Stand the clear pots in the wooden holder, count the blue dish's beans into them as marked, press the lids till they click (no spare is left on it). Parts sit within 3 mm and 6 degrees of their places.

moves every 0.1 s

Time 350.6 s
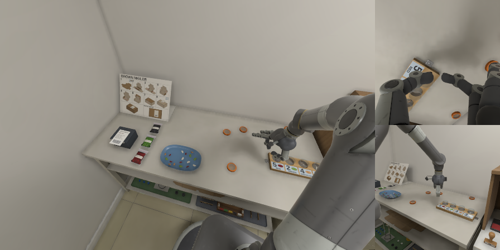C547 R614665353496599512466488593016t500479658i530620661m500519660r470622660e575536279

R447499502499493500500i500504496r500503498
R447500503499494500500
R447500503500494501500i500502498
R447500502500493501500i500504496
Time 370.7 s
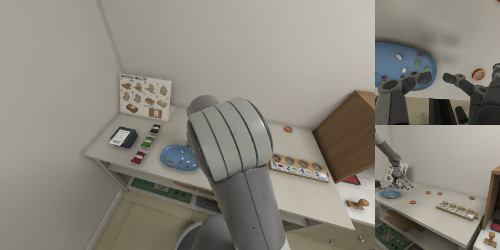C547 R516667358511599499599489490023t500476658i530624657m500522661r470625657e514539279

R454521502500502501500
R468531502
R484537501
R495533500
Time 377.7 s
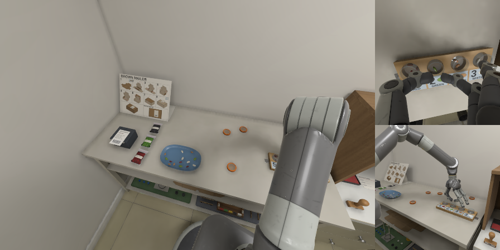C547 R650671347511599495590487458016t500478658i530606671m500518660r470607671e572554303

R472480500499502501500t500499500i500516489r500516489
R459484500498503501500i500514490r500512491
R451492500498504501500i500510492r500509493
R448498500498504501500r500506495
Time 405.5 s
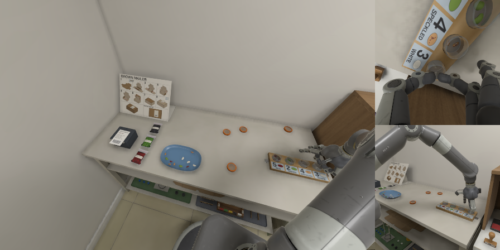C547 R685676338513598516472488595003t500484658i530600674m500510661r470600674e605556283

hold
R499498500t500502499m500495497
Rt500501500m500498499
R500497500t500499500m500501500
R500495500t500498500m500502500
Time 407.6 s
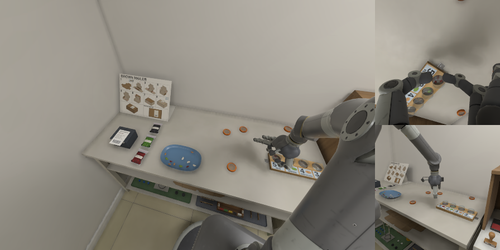C547 R613664342501599511466490593021t500477658i530624657m500521661r470623659e569532273

R448500503498498503500
R447500503498498503500
R447499503498498503500
R447500503498498503500
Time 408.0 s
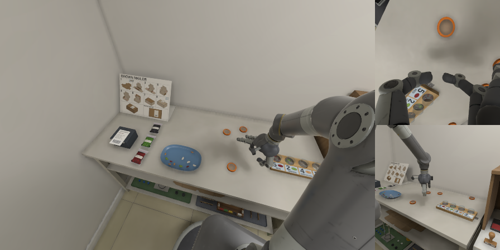C547 R590664343497600508463492593021t500477658i530624657m500521661r470623659e561529271

R448500504499498503500
R448500503499499503500
R447500503498498503500e484499501
R447500503498498503500
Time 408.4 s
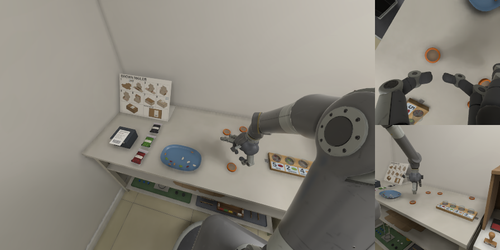C547 R566664344493600505461492592021t500477658i530624657m500521661r470623659e555528270

R447500503498498503500
R447500502498498503500
R447500503499498503500
R447500504499498503500
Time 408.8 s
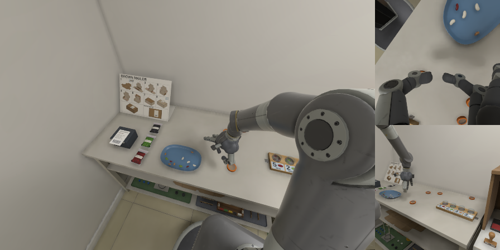C547 R543664346490599503459493591021t500477658i530624657m500521661r470623659e549528271

R448499503498498504500
R448500503
R447502503498498503500
R448504503498498503500
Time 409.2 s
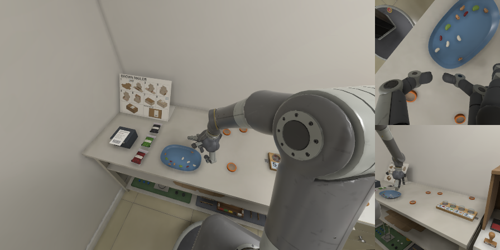C547 R519665347486599499457494590021t500477658i530624657m500521661r470623659e543530275

R453515503499498503500
R459526502499498503500
R473536501
R488540501
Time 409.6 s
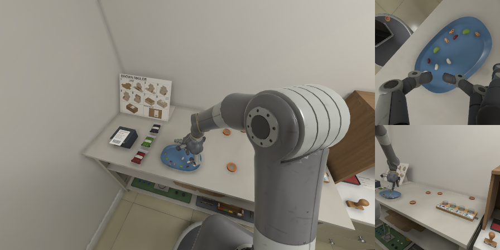C547 R502675348483599496455496589021t500477658i530624657m500521661r470623659e538536285

R497534500
R500524500
R501512500
Re498501501
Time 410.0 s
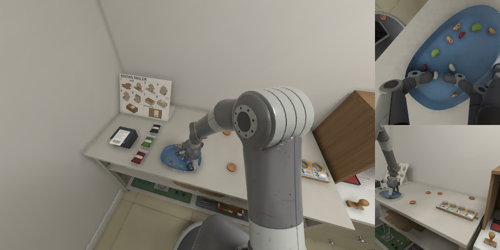C547 R501686348483598497455495589021t500477658i530624657m500521661r470623659e536541293

R500500500
hold
Rt500504500m500495499r500502498
R501501500t500505500m500494499
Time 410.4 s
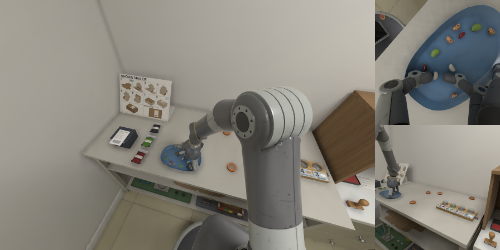C547 R500686348483598497455495589019t500478658i530624657m500520660r470623659e536541292

hold
R501501500t500503500m500495500r500502498
R501501500t500503500m500495500
Rt500503500m500495500
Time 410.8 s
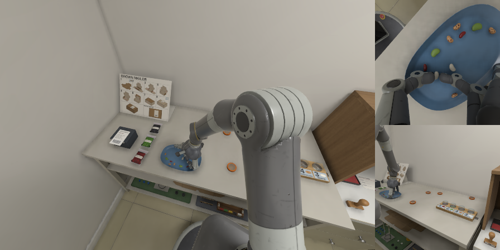C547 R501686348483598497455495589008t500482657i530624657m500513660r470622660e536541293

Rt500503500m500495500
R500499500t500500501m500499500
R500496500t500500499i500499501m500498498r500502498
R500491500t500502498i500493506m500496497r500498502
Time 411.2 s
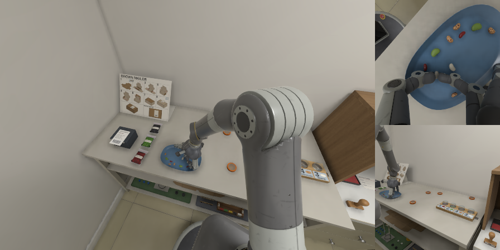C547 R501686348483598497455495589004t500484658i530624657m500511660r470622660e536541292

R500486500r500495504
R500484500t500503498i500492506m500496498r500493505
R500484500t500503499i500492506m500496499r500494504
R500490500t500502499i500492506m500497499r500495504
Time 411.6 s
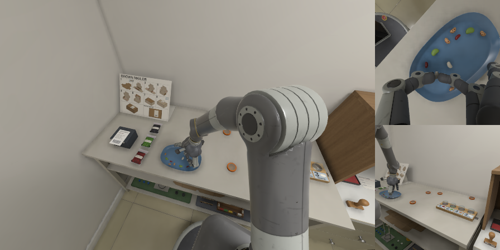C547 R501679348482598497455495589004t500484657i530615664m500511660r470614666e537538288

Ri500493505r500495503
Rr500497502
R501500500i500499501r500501499
Rr500500499
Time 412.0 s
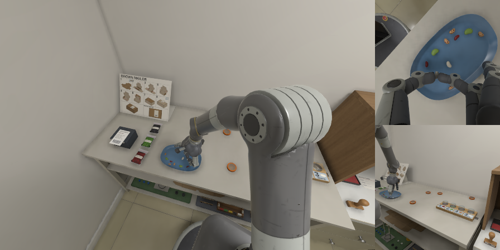C547 R501678348483598497455495589004t500484657i530609669m500511660r470610668e537538287

hold
R500494500i500501499
R500484500
R508475499
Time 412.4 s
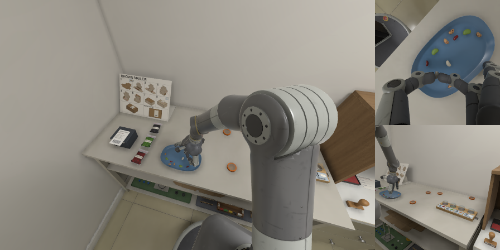C547 R501675348483598497455495589004t500484657i530610668m500511660r470609668e537536285

R521470497501500499500
R536474495501501498500
R547485493501501498500
R552494494501501498500i500499501r500500501
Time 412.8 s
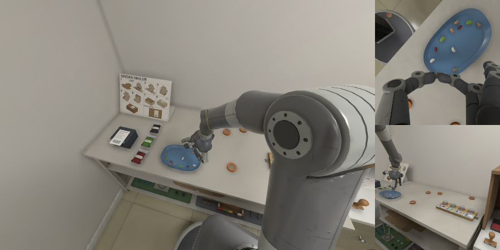C547 R515665346484599499455494589004t500484657i530611668m500511660r470610668e543530275

R554498494501501497500i500497501m500496498r500499502
R555500493501502497500i500497502m500497498r500497502
R555501493502502497500i500499501r500498501
R555500493502501497500i500501499
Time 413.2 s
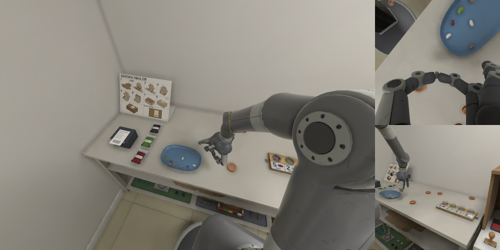C547 R539665343488599502457493590004t500484657i530609669m500511660r470607670e549528270

R554500493501501497500i500501499r500502499
R554500493501501497500m500497499r500502499
R554500493502501497500
R554500493502501497500
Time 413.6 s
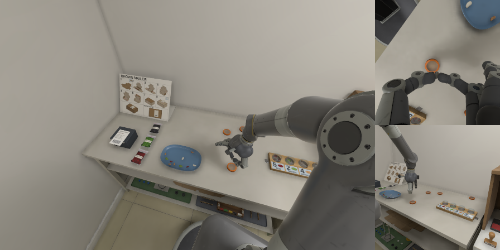C547 R563664340491599505458492590004t500484657i530609668m500511660r470610668e555527267

R555500493501501497500
R554500494501501497500
R554500494502502497500e510502502
R554500493502501497500
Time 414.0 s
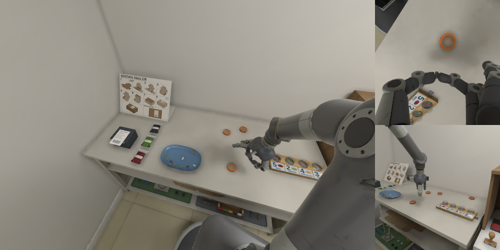C547 R588664337495600508460491591004t500484657i530609668m500511660r470610668e560528267

R554500493501501497500
R554500493501501497500
R554500493502501497500
R554500493502502497500
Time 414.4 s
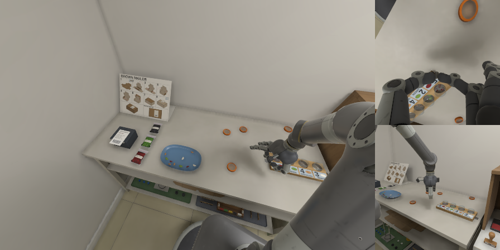C547 R612664334499599510460490591004t500484657i530609668m500511660r470610668e568530269

R555500493502502497500
R554500494502501497500
R554500495502501497500
R555500497502501496500
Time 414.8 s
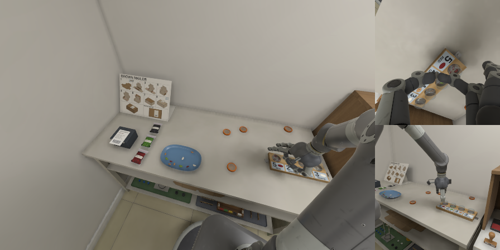C547 R636664332503599513462489592004t500484657i530609668m500511660r470610668e578533272

R555500500502501496500
R554500503501501497500
R554500506501501497500
R554501508502501497500e525520513
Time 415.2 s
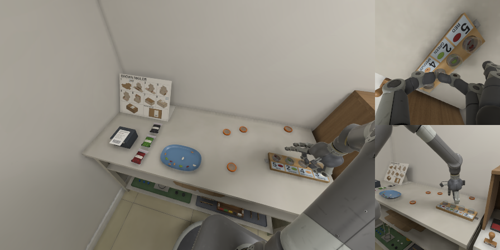C547 R660665333507599514463489592004t500484657i530609668m500511660r470610668e589540276

R553502510502501497500
R549508511502501497500
R542519509502501497500m500496497r500499500
R528525506502501497500i500498501r500497501
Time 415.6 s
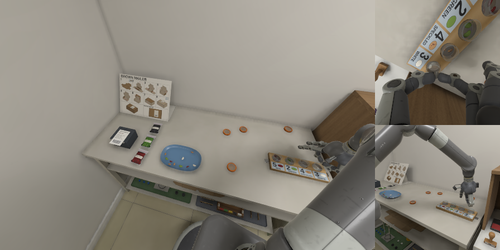C547 R682669337510598516464488592004t500484657i530609668m500511660r470609669e601552281

R512524504t500503499i500496503m500495497r500496502
R502516502i500494504m500494497r500495503
R499508500m500495497
Rt500502500i500499500m500496498r500499501
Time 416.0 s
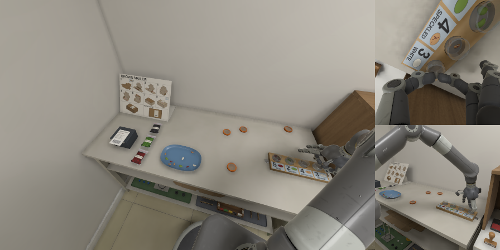C547 R685676338512598517464488593004t500484658i530604672m500511660r470604671e605556283

Ri500503498r500503499
Ri500505497r500504498
Rt500502499i500505497r500504498
Ri500502499m500497499r500502499
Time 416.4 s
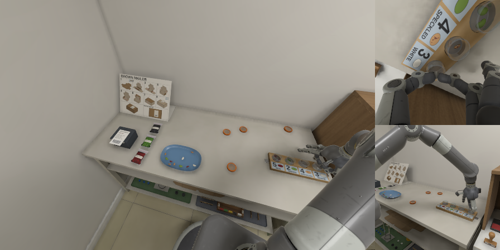C547 R685676338512598517464488592004t500484658i530608669m500510660r470608670e605556283

R500499500t500501500i500499501m500499500r500499500
R500498500t500499500i500497502m500501500r500497501
R500497500t500497500m500502500r500498501
R500495500t500496500m500504500
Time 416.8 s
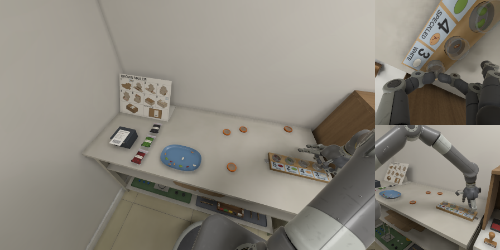C547 R685676338512598517464488592005t500483658i530606671m500511660r470606670e605556283

R499488500t500493500i500506496m500509500r500507496
R496480500500499500500t500496500i500512491r500512492
R484476500500496501500i500514490r500514490
R469477501500492501500i500512491r500511492
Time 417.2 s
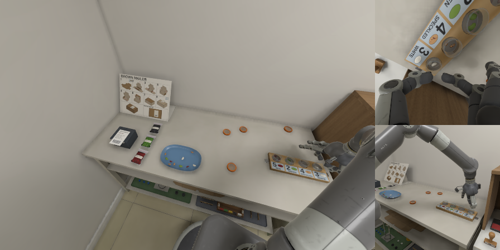C547 R682668338511598518462488591018t500478658i530616664m500519660r470617663e601551280

R457484501499490501500i500508494r500507494
R450492502499490502500
R447498502499490502500i500502498r500503497
R447500501500490502500
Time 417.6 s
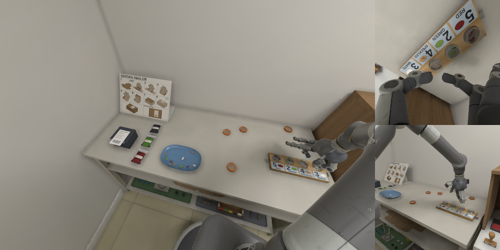C547 R664664338507598519450487586019t500477658i530624657m500520660r470622660e591541275

R447500501500489502500
R448500501499489502500i500503497r500504496
R448500502499490502500
R447500502499490502500
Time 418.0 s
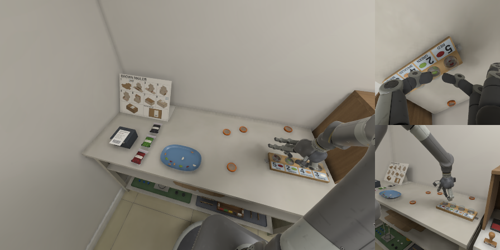C547 R638664339502598519435487575019t500477658i530622660m500520660r470622659e582535271

R448500501499490502500
R448500502499489502500i500504496
R448500501499489502500e480492495
R448500502499490502500
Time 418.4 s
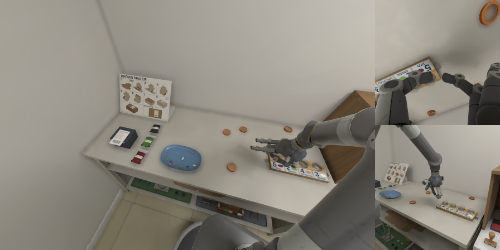C547 R614664340497598518424486564019t500477658i530622659m500520660r470622659e573530267

R448500502499490502500i500503497
R448500501499490502500
R447500501499489502500i500503497
R447500502499489502500
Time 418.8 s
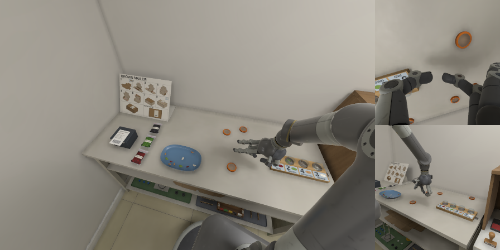C547 R591664340492598516415485551019t500477658i530621660m500520660r470622659e566528265

R448500502499490502500
R448500502499490502500i500503497
R448499502499490501500
R447500502499489501500
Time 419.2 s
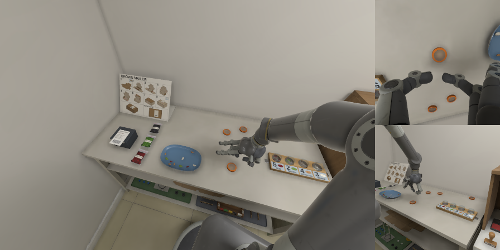C547 R568664341489599513409485538019t500477658i530620661m500520660r470622659e560526264

R447500502499489502500i500503497
R448500501499490502500
R448500501499490502500i500503497
R447500502499489501500i500503497
